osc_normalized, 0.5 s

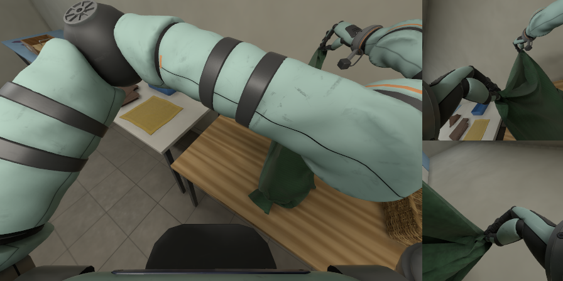R 659 -387 472, 71 2 -70, 67 28 69, 0, tips 9 32 104, 18 37 104, 4 43 106. L 341 -173 472, 52 -23 -82, -84 -1 -54, 0, tips 11 -33 105, 18 -41 105, 4 -41 105. Base. Head 0 48. Camera 98 -2 648, 63 0 -78, 0 -100 0

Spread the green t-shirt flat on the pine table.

[-0.037, -0.052, 0.002, 0.000, 0.000, 0.000, 1.00, 0.000, 0.000, 0.000, 0.000, 0.000, 0.000, 0.000, 0.000, 0.000, -0.033, -0.047, -0.002, 0.000, 0.000, 0.000, 1.00, 0.000, 0.000, 0.000, 0.000, 0.000, 0.000, 0.000, 0.000, 0.000, 0.030, 0.042, 0.006, 0.000, 0.000]
